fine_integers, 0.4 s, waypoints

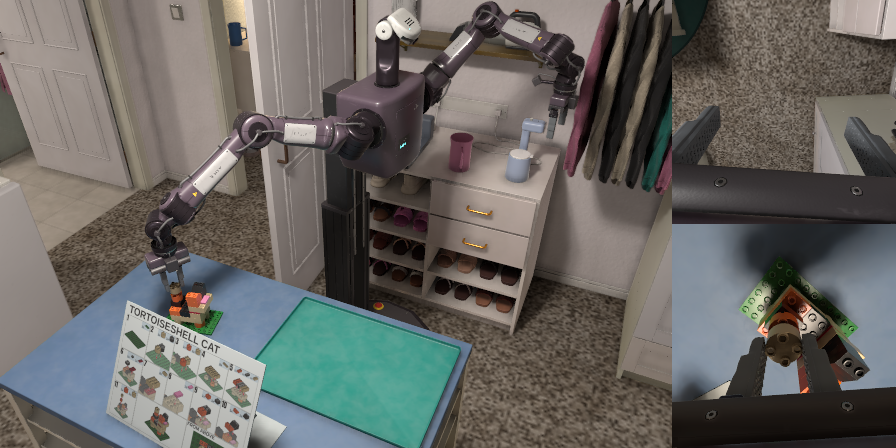R -229 -718 979, 0 0 -100, 38 92 0, 31. L 491 322 1228, 0 0 -100, 0 100 0, 110. Base. Camera 882 -1459 2036, -48 67 -57, 82 57 -3
-22857,-71828,97874,6108,30789,21,3081,49122,32173,122785,19,31416,-38,11000,0,0,0

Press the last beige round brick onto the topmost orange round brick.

-23016,-71809,97734,6106,30789,19,0,49134,32202,122781,11,31416,-27,11000,-6,0,-2
